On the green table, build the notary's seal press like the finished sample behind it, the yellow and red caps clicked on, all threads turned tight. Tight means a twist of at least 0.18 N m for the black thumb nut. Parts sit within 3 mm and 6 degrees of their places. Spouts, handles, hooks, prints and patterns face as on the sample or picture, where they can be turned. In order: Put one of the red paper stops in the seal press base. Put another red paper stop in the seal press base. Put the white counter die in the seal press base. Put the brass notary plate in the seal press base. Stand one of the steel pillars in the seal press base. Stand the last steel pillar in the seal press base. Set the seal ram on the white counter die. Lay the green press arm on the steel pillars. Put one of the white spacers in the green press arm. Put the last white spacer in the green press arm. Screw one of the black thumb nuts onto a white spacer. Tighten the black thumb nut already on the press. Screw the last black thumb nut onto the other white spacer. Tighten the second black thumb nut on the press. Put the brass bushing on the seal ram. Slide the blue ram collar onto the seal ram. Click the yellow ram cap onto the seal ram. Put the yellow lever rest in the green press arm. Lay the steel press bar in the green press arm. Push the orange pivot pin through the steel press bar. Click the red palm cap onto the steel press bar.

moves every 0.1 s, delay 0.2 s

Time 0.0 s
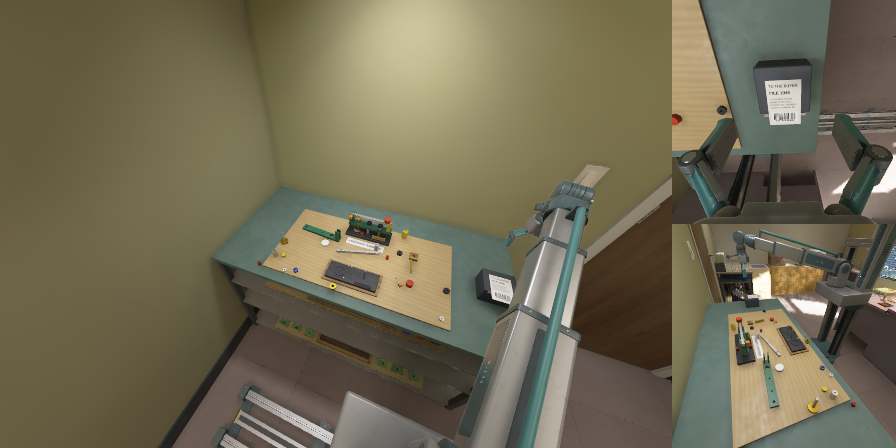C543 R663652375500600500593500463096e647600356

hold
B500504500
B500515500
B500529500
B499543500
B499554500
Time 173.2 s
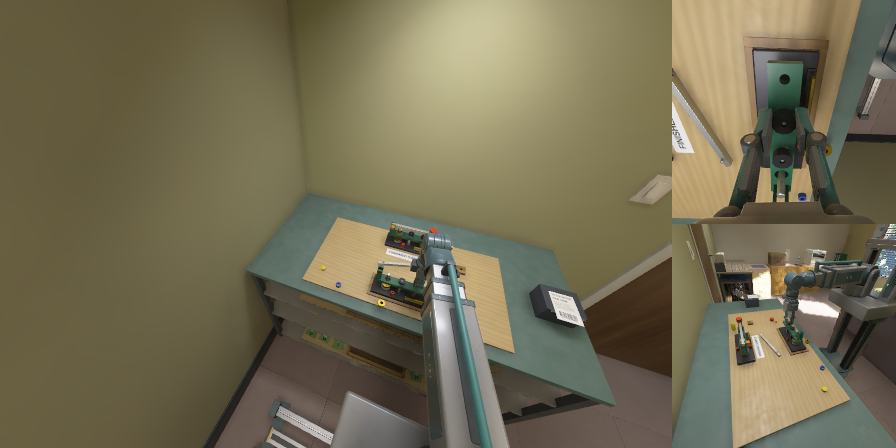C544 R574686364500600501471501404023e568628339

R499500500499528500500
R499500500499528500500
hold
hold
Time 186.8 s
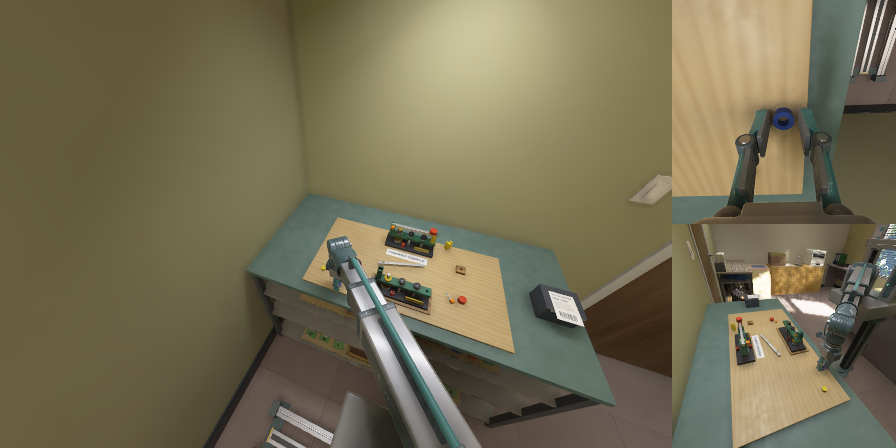C544 R499704376500600500464500407022e507644352

hold
hold
R501493500
R503485500
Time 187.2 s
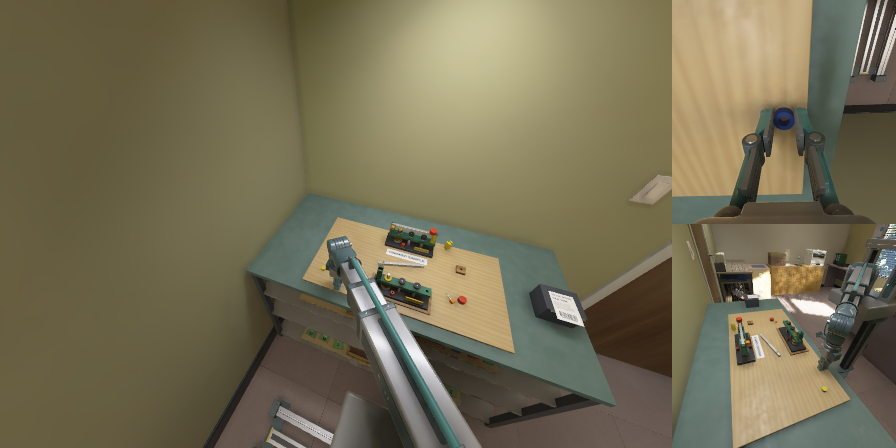C544 R499704376500600500464500407021e507644352

R512471499
R523461498
R537453498
R547450497
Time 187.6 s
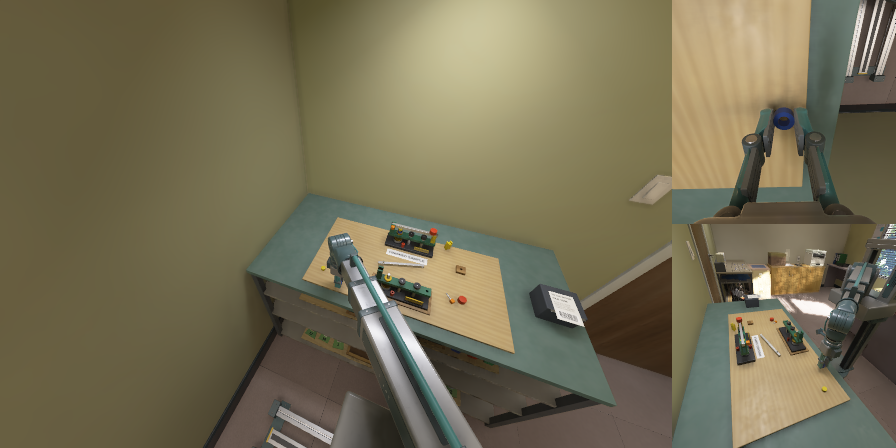C544 R502697376500600500464500407021e510638352

R553449497
R555449496
R557451496
R558456496
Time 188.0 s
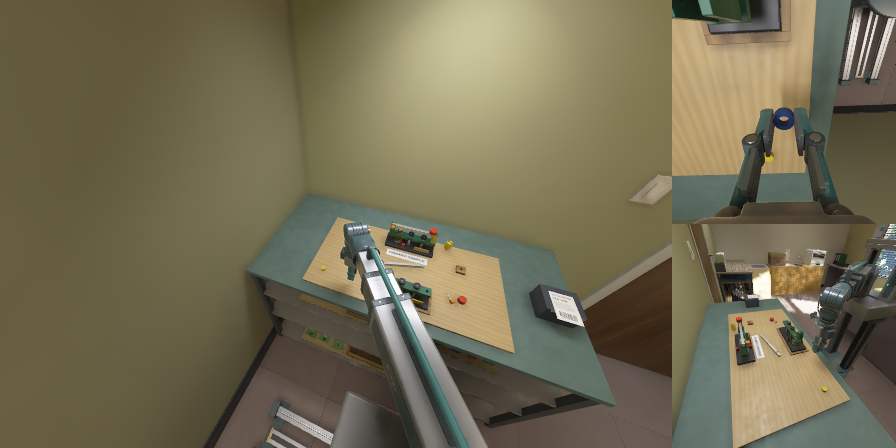C544 R517681375500600500464500407021e522625351

R562468496
R563482496
R556499496
R544513497
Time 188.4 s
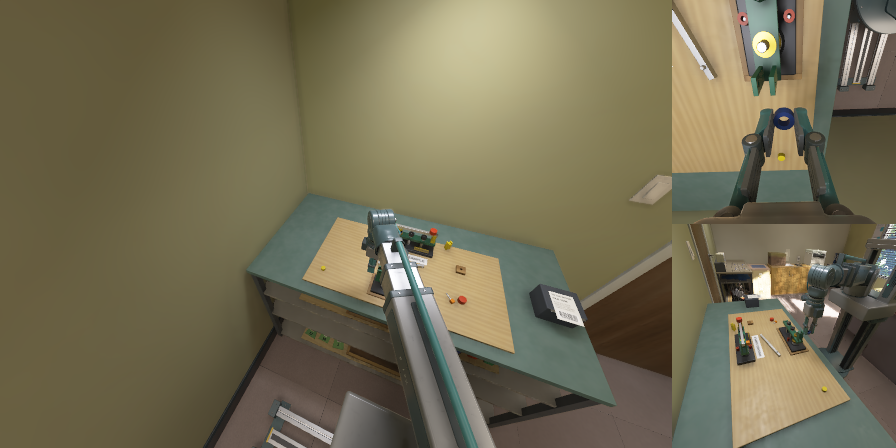C544 R536670374500600500464500407021e538615349

R529521498
R516522499
R508516499
hold
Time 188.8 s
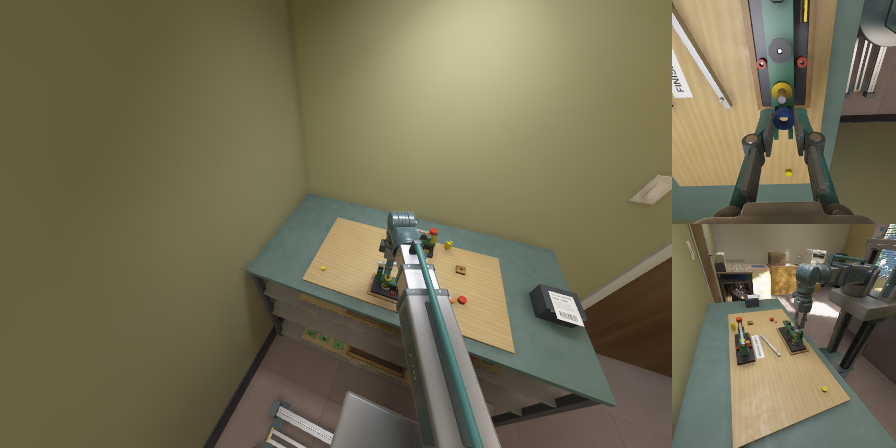C544 R547674373500600500464500407021e547619348

R501504500
hold
hold
R500500500
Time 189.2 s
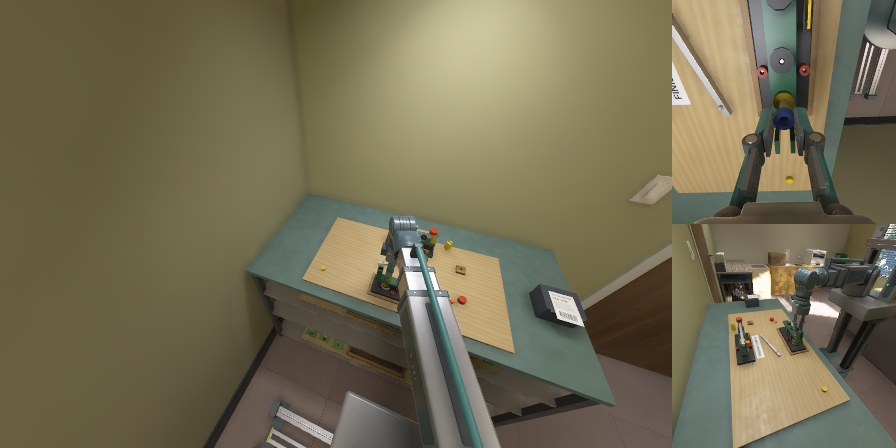C544 R548677373500600500464500407021e548621348

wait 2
R500503500
R500506500
R500508500
R500510500
R500514500
R500517500
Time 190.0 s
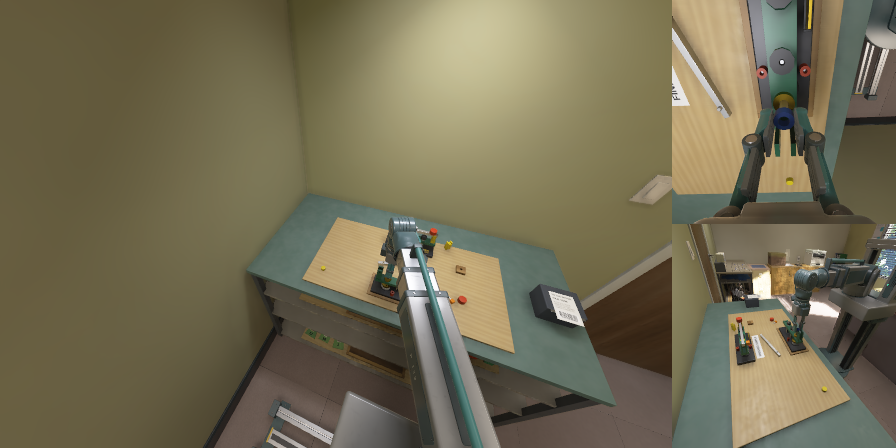C544 R548678373500600500464500407021e548623348

R500517500
R500513500
R500508500
hold
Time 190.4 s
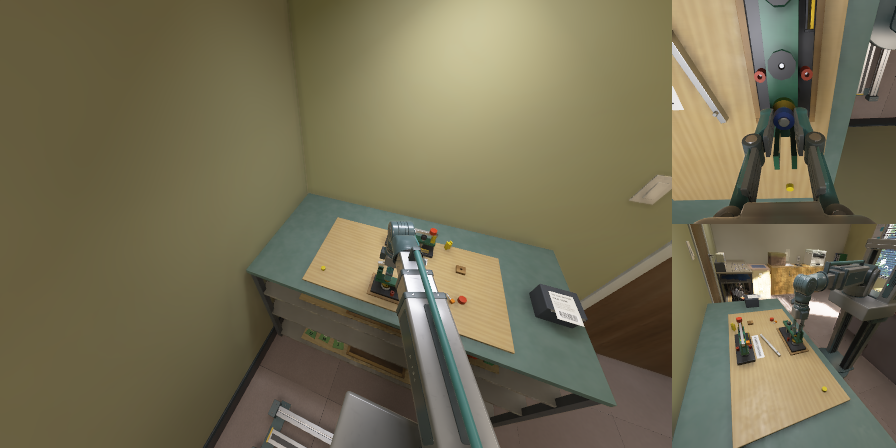C544 R548683373500600500464500407021e548627348

hold
R500501500
hold
hold
R500501500500500500511
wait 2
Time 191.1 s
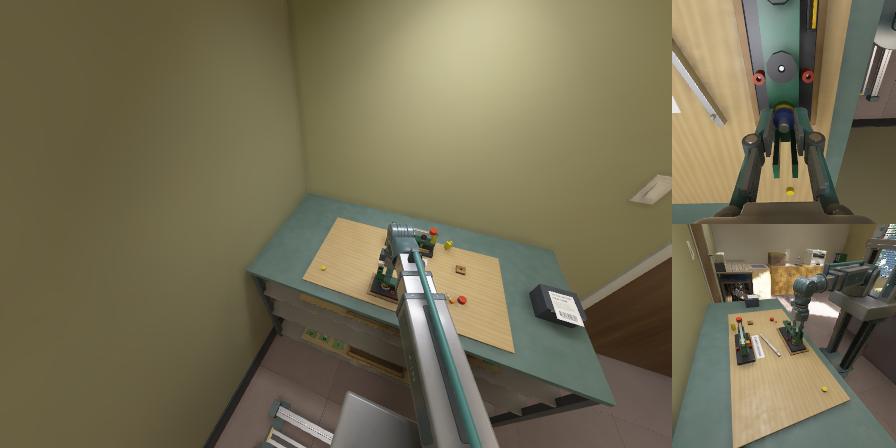C544 R548685373500600500464500407021e548627348

hold
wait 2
R500496500
R500490500
R499478500
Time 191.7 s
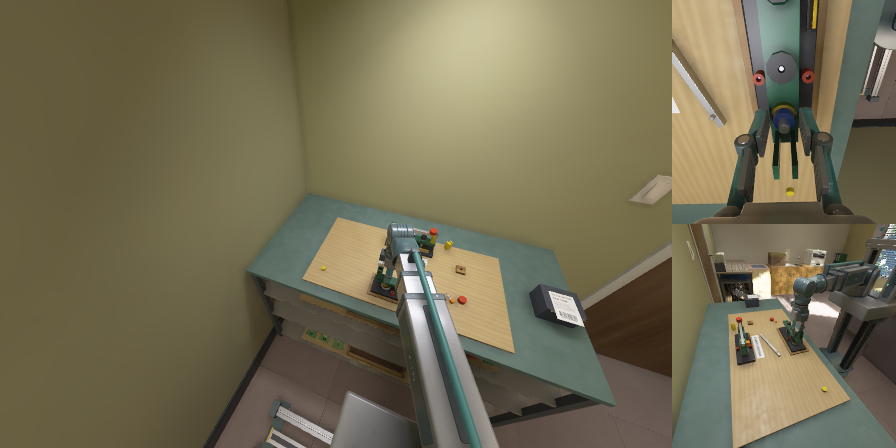C544 R548685373500600500464500407032e548628348

R499465500
R494459502500499500506
R487461505500498500500
R473472510500496500500
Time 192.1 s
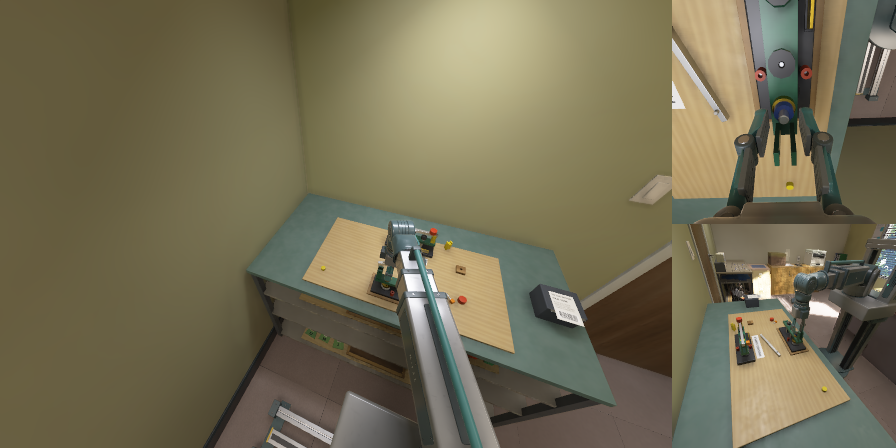C544 R548678373500600500464500407032e547620348

R458484516500494500500
R445498520499493500500
R438511523499492500500
R436522524500491501500
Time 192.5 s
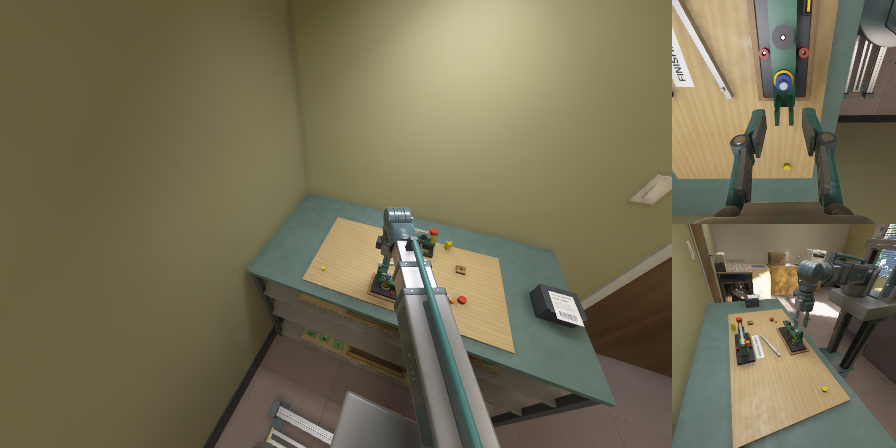C544 R539669376500600500469500405038e538615352

R436529523500491501500
R436532523500491501500
R436534523500491500500
R437535523500491500500
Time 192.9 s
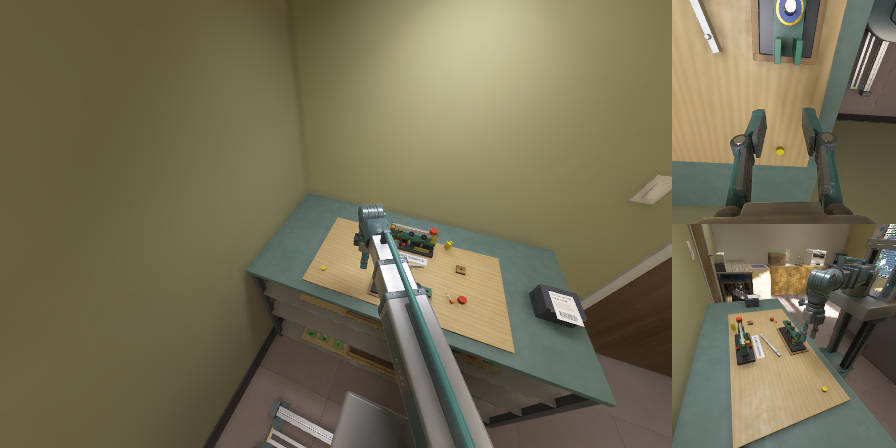C544 R520675384500600500477500403038e522621360

R437536523500491500500
R439534522500492501500
R441533521500492501500
R449528518500493501500
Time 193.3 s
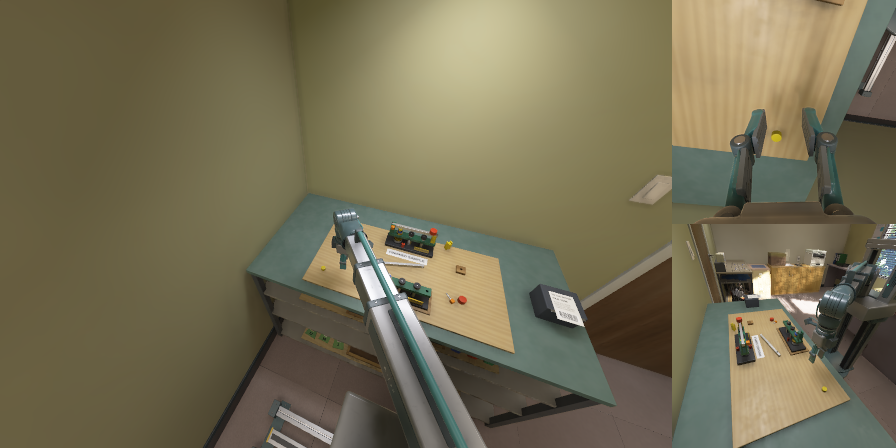C544 R500686391501600499487499401038e505630368

R461522514
R475514509501496500500
hold
R494503502
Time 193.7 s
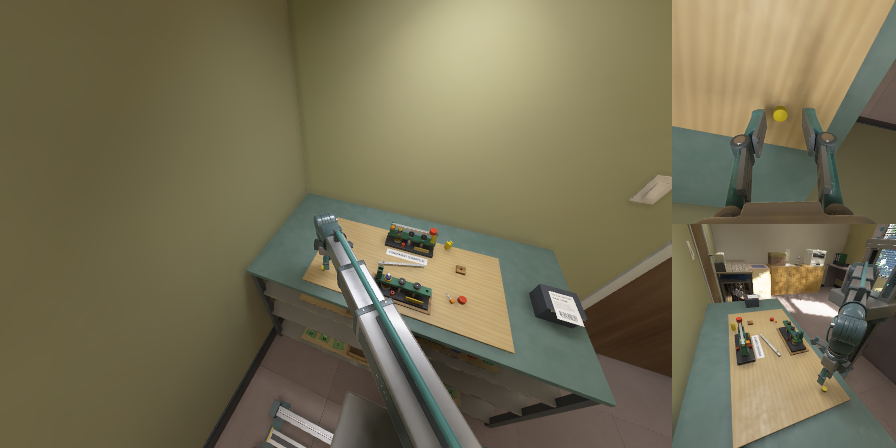C544 R485695396500600499494499400038e493637373

R498501501500500501500
hold
R500500500
R500500500500500500500
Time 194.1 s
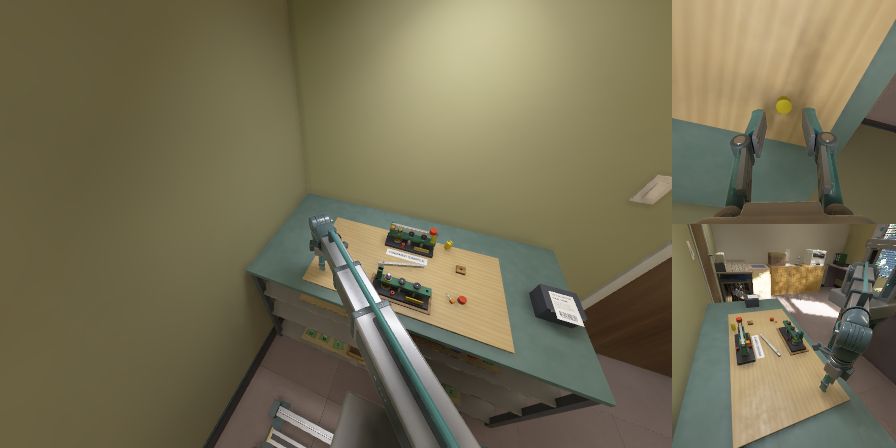C544 R483696397500600500495500400038e492637374

R500502500
R500506500
R500512500
R500518500
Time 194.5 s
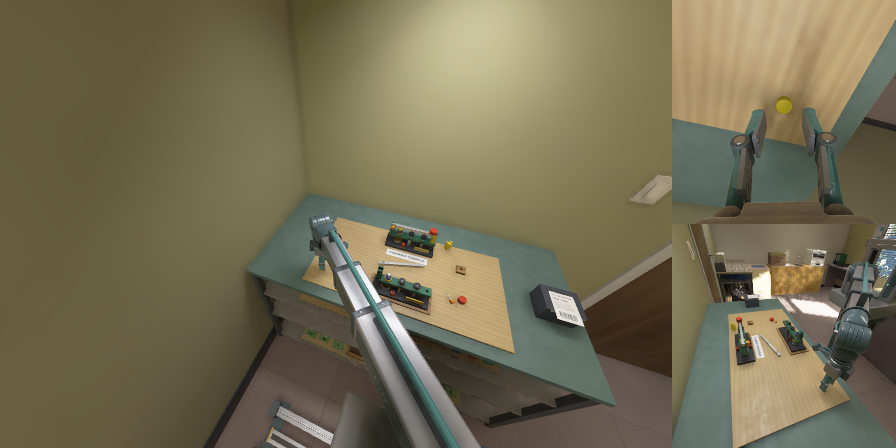C544 R483697397500600500495500400038e492638374

R500520500
R500518500
R500513500
hold
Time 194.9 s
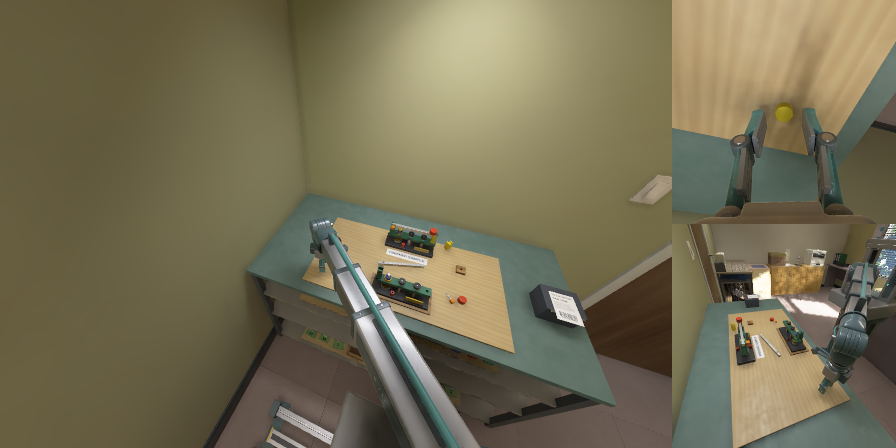C544 R483702397500600500495500400038e492643374

hold
hold
R500501500500500500462
hold
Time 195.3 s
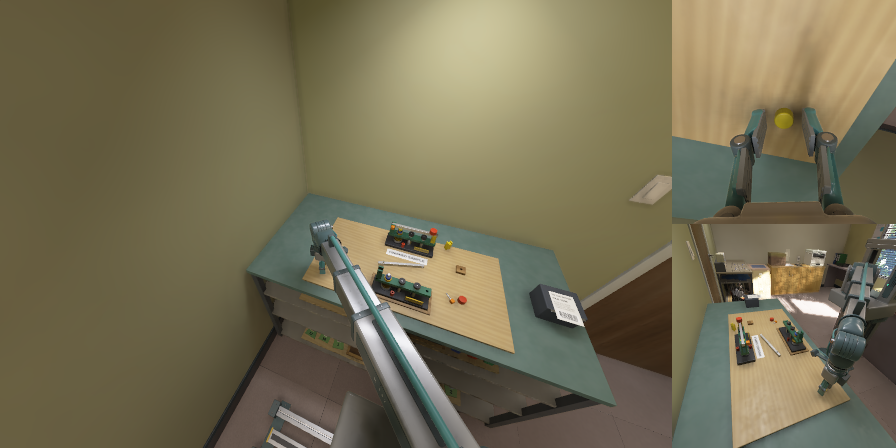C544 R483704397500600500495500400038e492644374

hold
hold
hold
hold
hold
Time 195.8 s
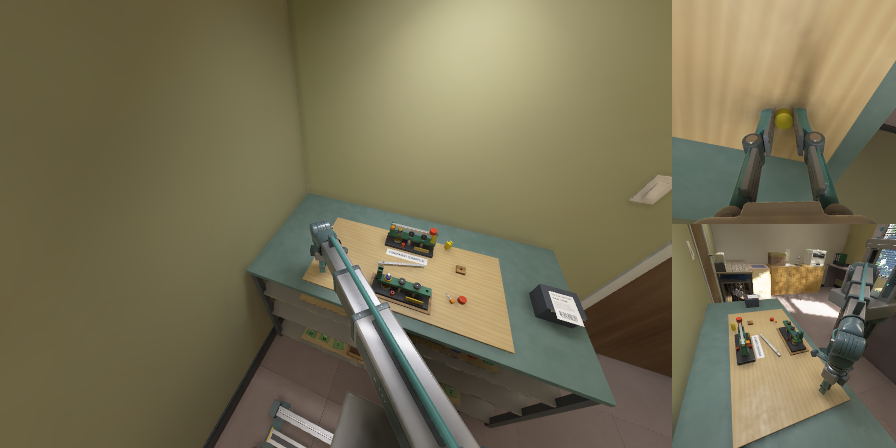C544 R483704397500600500495500400019e492644374

hold
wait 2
R501494500
R503486499
R511476496
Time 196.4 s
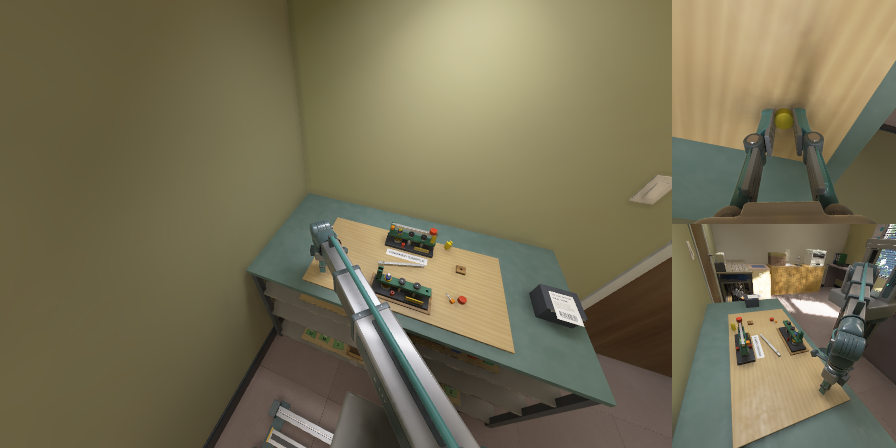C544 R483704397500600500495500400019e492644374

R521469492
R535465487
R547464482500499500500
R555464479
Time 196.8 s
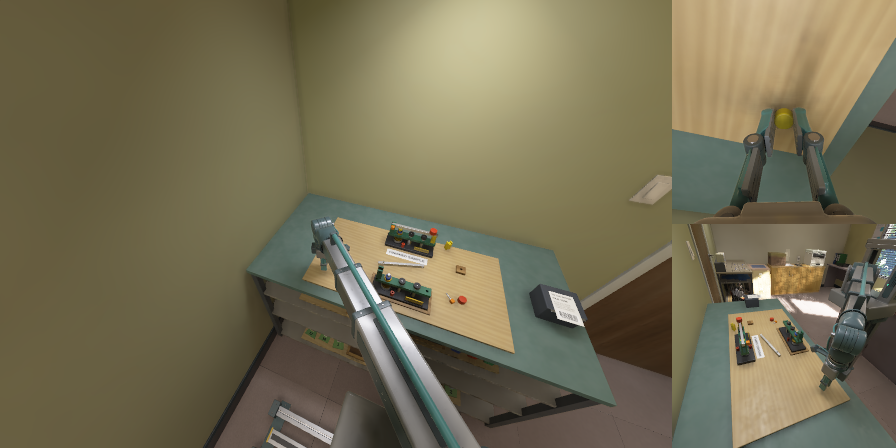C544 R486697396500600500495500400019e497637372

R559465478
R560465478
R560466478500499499500
R560465477
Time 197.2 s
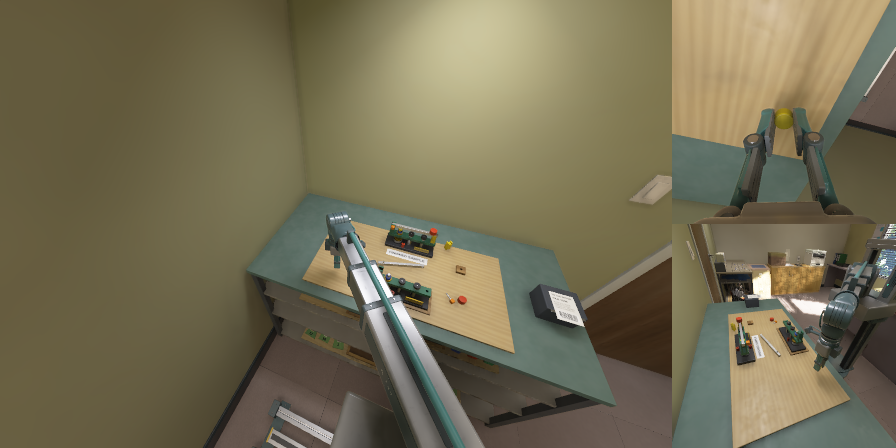C544 R503686390500600500496500400019e512627365

R560466477
R561468477499499500500
R562473477
R562482477499499500500
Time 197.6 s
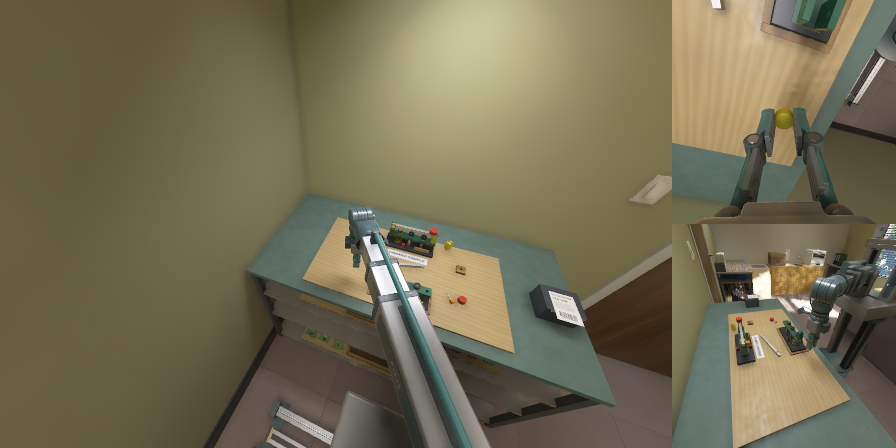C544 R521675383500600500497500400019e528618357

R560492478500499499500
R549505481500499499500
R536516486
R521521492
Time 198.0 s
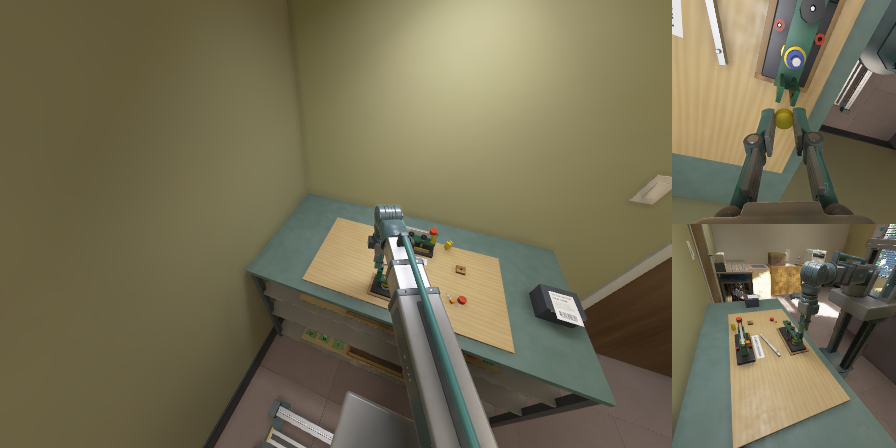C544 R541669376499600500498500400019e543615351

R511521496
R505515498
R502509499
hold
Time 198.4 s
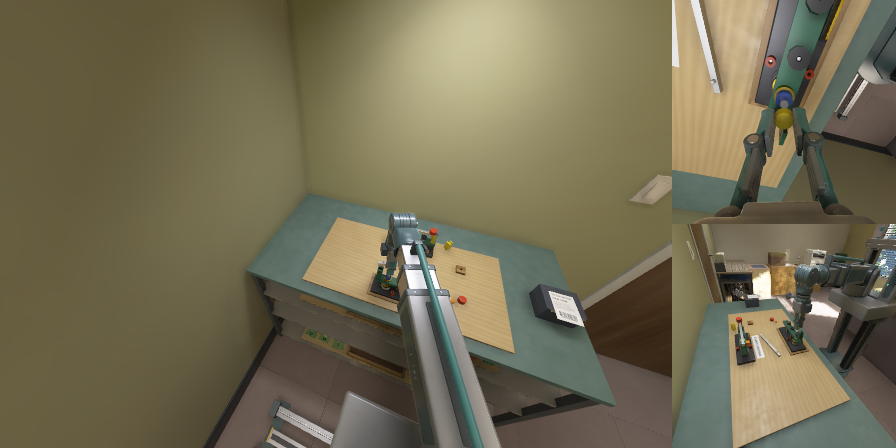C544 R548675373500600500498500400019e548620348

hold
hold
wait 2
R500503500
R500505500
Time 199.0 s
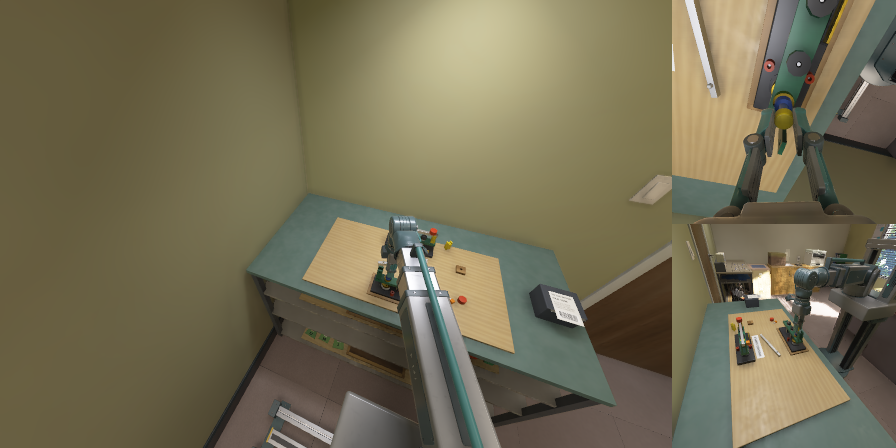C544 R548677373500600500498500400019e548621348

R500508500
R500509500
R499509500
R500508500
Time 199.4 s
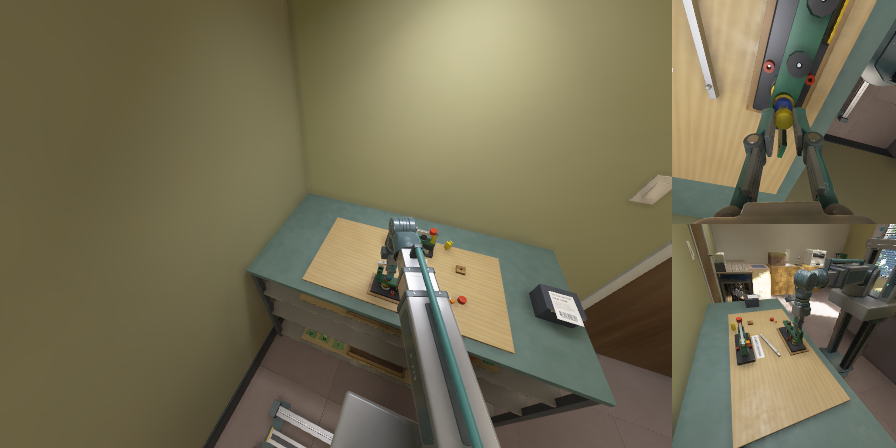C544 R548679373500600500498500400019e548623348

R500506500
hold
R500502500
hold
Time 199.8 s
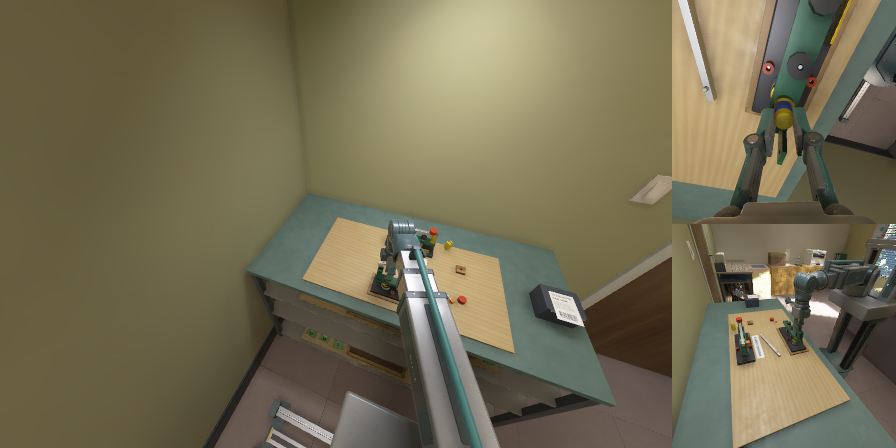C544 R548680373500600500498500400019e548624348

hold
R500504500
R500506500
R500507500
R500509500
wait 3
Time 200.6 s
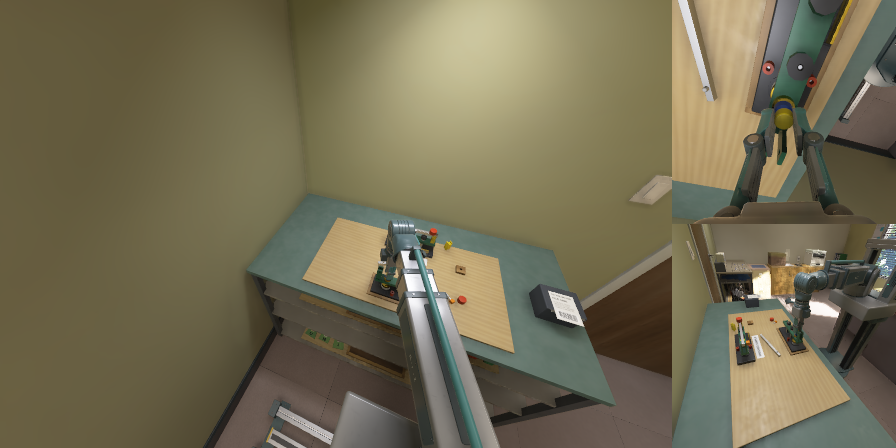C544 R548681373500600500498500400019e548625349

R500505500
R500501500
R500497500
R500494500
hold
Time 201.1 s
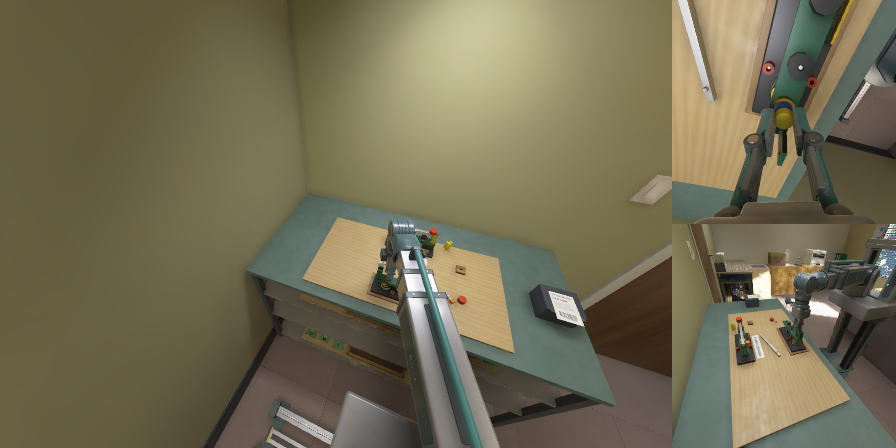C544 R548681373500600500498500400019e548624348

R500495500
hold
hold
hold
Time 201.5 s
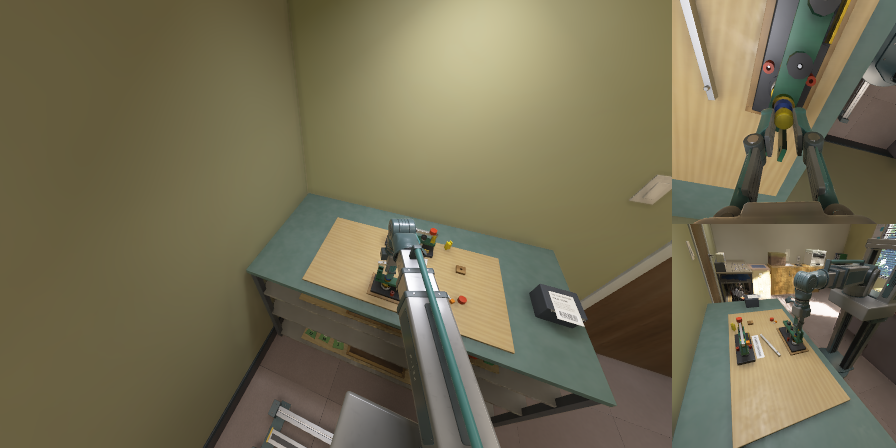C544 R548679373500600500498500400019e548623348

hold
hold
R500501500
R500503500
R500505500
R500505500
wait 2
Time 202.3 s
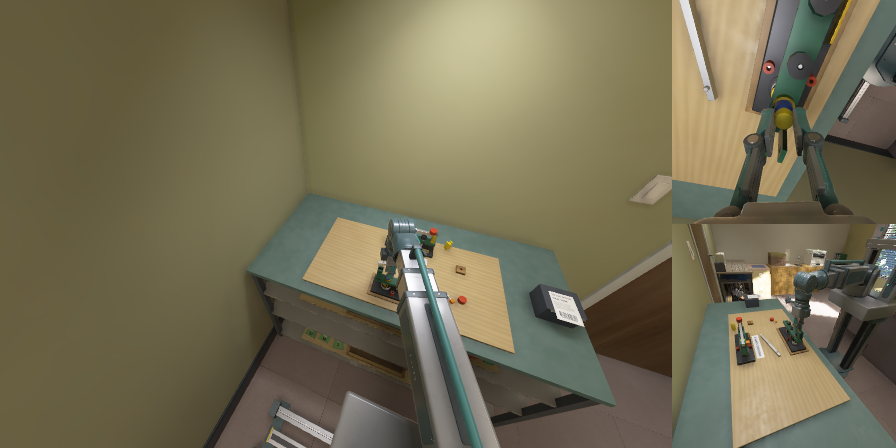C544 R548680373500600500498500400019e548624348

R500501500
hold
hold
R500501500500500500512
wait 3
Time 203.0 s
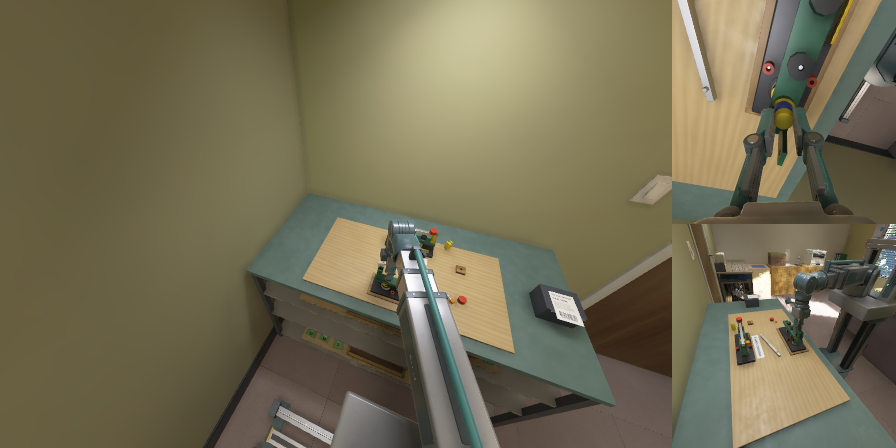C544 R548681373500600500498500400019e548624348

hold
hold
R500496500
R500491500
R501481501500499500509
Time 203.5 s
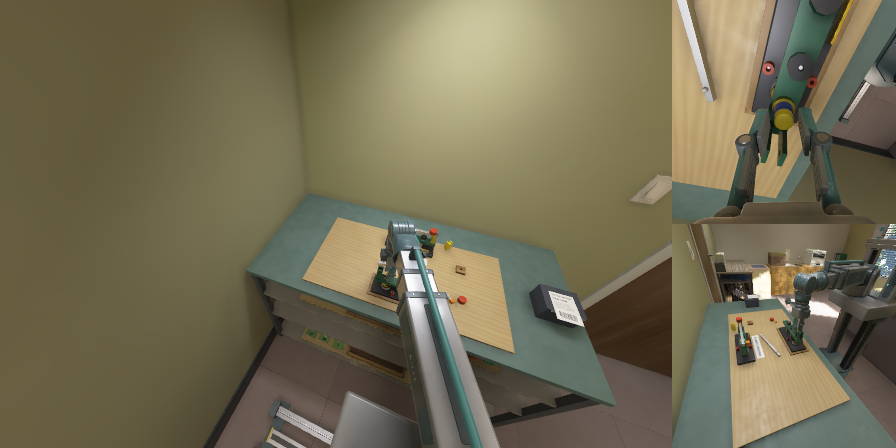C544 R548681373500600500498500400031e548624348

R502470502500498500500
R509466506500494500500
R519470512500488500500
R532479520500480500500
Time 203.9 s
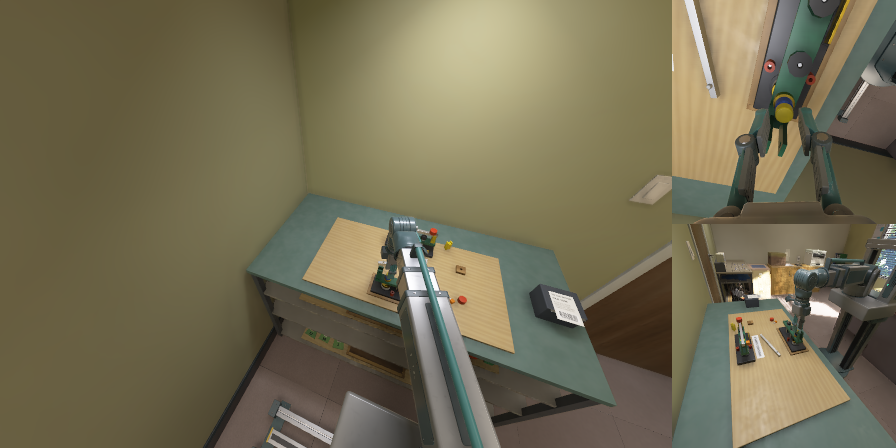C544 R548675374500600500500500400037e548618349

R545487528500472500500
R554493534500466500500
R559495538500463500500
R561496539500461500500
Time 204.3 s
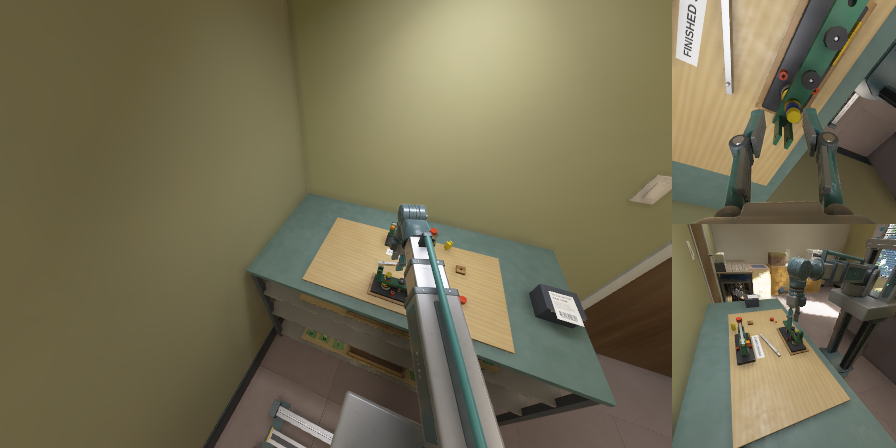C544 R558668380500600500521500402040e558614356

R562496539500461499500
R562496539500461499500
R562496539500461499500
R562496539500460500500
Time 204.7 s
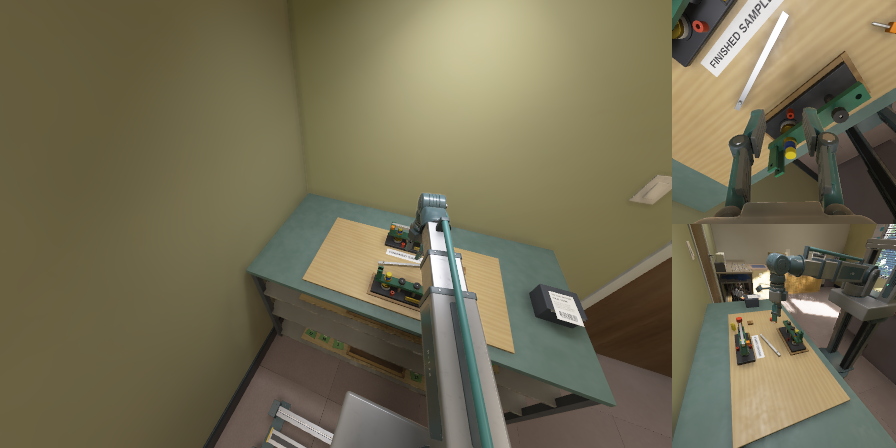C544 R577667392500600500558500419040e574612369

R562496540500460500500
R562496539500460500500
R562497539500461499500
R560499538501462499500
